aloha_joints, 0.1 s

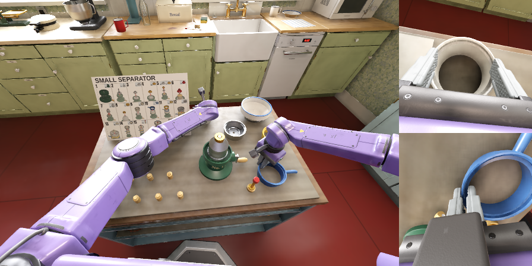R joints 107 52 54 107 72 78 -101, 480 -243 44, -1 0 -100, -78 -63 1, 10. L joints 74 -4 97 38 -137 -65 -93, 771 23 83, 77 12 -63, 16 -99 0, 86. Torso joints 659. Base. Camera 128 5 641, 65 4 -76, 6 -100 0
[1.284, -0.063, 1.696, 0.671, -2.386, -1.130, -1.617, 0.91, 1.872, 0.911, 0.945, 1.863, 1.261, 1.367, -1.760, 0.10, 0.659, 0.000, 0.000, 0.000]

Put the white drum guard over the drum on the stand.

[1.296, 0.059, 1.779, 0.943, -2.343, -1.311, -1.594, 0.94, 1.873, 0.914, 0.945, 1.867, 1.259, 1.364, -1.761, 0.00, 0.659, 0.000, 0.000, 0.000]
